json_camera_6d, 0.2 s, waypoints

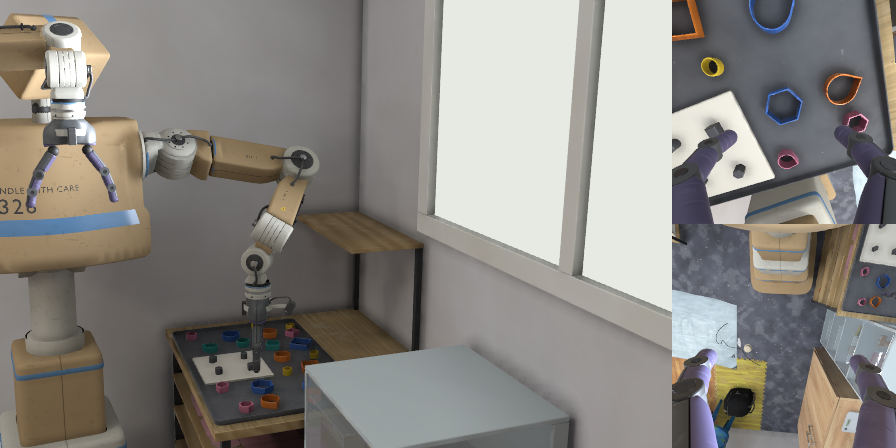R -491 -49 1450, -2 98 21, 90 -8 43, 126, tips 0 -74 146, 0 74 147. L -182 309 1816, -2 98 22, 4 22 -97, 95, tips 0 58 146, 0 -54 147. Base. Camera 781, 1 -98 -21
{"right": {"position": [-0.491, -0.049, 1.450], "rotation": [-0.434, -0.200, 0.879, 0.901, -0.079, 0.427], "gripper": 0.126, "thumb": [0.000, -0.074, 0.146], "index": [0.000, 0.074, 0.147]}, "left": {"position": [-0.182, 0.309, 1.816], "rotation": [0.999, 0.008, 0.046, 0.043, 0.219, -0.975], "gripper": 0.095, "thumb": [0.000, 0.058, 0.146], "index": [0.000, -0.054, 0.147]}, "base": [0.000, 0.000, 0.000]}

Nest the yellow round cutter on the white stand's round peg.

{"right": {"position": [-0.491, -0.049, 1.449], "rotation": [-0.434, -0.199, 0.879, 0.901, -0.080, 0.427], "gripper": 0.126, "thumb": [0.000, -0.074, 0.146], "index": [0.000, 0.074, 0.147]}, "left": {"position": [-0.163, 0.315, 1.848], "rotation": [0.943, -0.057, 0.329, 0.333, 0.211, -0.919], "gripper": 0.080, "thumb": [0.000, 0.051, 0.146], "index": [0.000, -0.042, 0.147]}, "base": [0.000, 0.000, 0.000]}
